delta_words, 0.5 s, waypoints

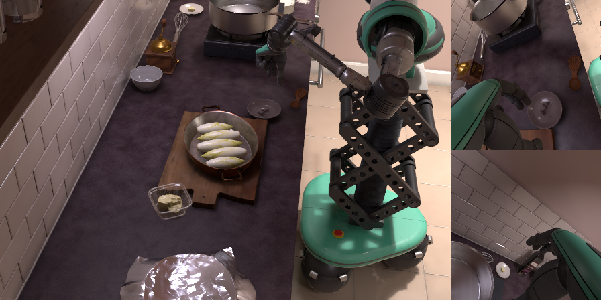R 183 749 2197, -33 94 11, -89 -35 29, 96, tips 15 -12 123, 21 106 124, 4 106 125, -13 107 122, -28 104 102. L 178 997 1629, 6 99 -10, 27 -11 -96, 54, tips 15 -13 124, 24 -81 125, 7 -81 125, -10 -40 66, -22 -39 60. Camera 1176, 2 62 79, 100 -3 0

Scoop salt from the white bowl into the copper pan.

R right 0 tipaway 0 L right 18 down 37 away 64 tipaway 5 cw 29 tipleft 1 open 1t500500500i500500500m500500500r500500499l500501499
